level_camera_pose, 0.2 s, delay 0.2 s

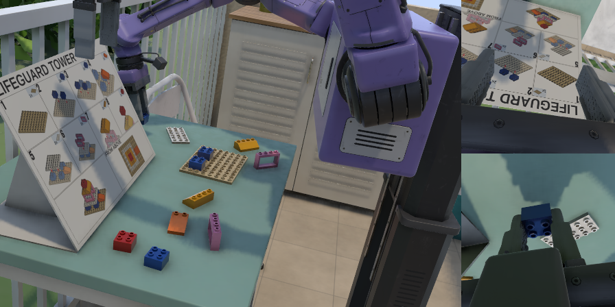R -172 457 1215, 26 96 -6, 23 0 97, 30. L -191 191 803, 0 100 0, -12 0 -99, 94. Base. Camera 515, 6 40 91, 99 -14 0
R457614554526596494523500597030 L452548451500600500488500401094 B500500500

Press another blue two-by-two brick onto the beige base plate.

R484609548527596493524500597020
